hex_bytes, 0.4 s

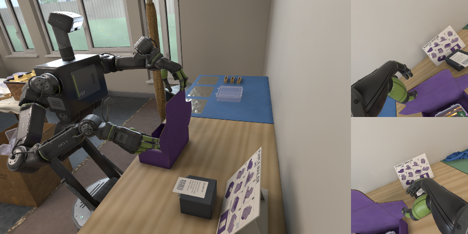R -123 441 680, 63 54 55, 65 1 -76, 40, tips 15 20 125, 24 74 125, 6 74 125, -10 40 66, -21 39 60. L -21 316 876, 18 98 -8, -90 20 39, 40, tips 15 -19 125, 24 -74 125, 6 -75 125, -10 -40 66, -21 -39 60. Base. Camera 658, -3 46 89, 100 8 0

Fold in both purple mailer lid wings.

800800800800800800B808038607FC8007AF8067FF7A98078008008008008008007FC854962800800800BA780E7727E57FF8497F07F68447F18008008008048007ED800800800
